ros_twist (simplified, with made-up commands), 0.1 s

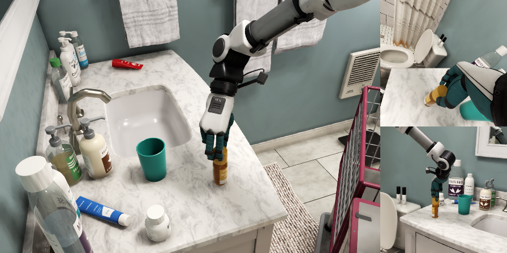R 254 -587 111, 0 0 -100, 100 0 0, 29, tips 15 24 124, 24 68 125, 6 69 125, -10 43 56. Camera 793 -383 617, -71 -37 -60, -42 90 -6

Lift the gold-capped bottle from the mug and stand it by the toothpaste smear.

twist: {linear: {x: 0.000, y: 0.000, z: 0.000}, angular: {x: 0.00, y: 0.00, z: 0.00}}
gripper: {position: 0.035}
thumb: {thumb_x: 0.002, thumb_y: -0.028, thumb_z: 0.002}
index: {index_x: -0.001, index_y: 0.024, index_z: 0.002}
middle: {middle_x: 0.000, middle_y: 0.023, middle_z: 0.003}
ring: {ring_x: 0.000, ring_y: 0.000, ring_z: 0.000}
